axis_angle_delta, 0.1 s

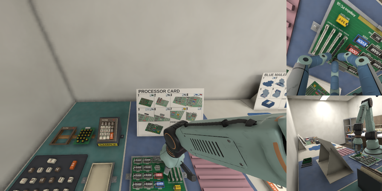R 294 82 64, 10 -3 -99, -1 100 -3, 14, tips 0 -15 145, 12 10 145, -11 8 144. Base. Camera 71 207 600, 83 -3 -56, -4 -100 0

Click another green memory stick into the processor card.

position: 1.9 -1.2 3.0; rotation: 0.21 -0.72 -0.66 1.1; gripper: 2.1; thumb: 0.0 -0.2 0.1; index: 0.3 0.0 0.1; middle: -0.4 0.2 0.2
base: 0.0 0.0 0.0
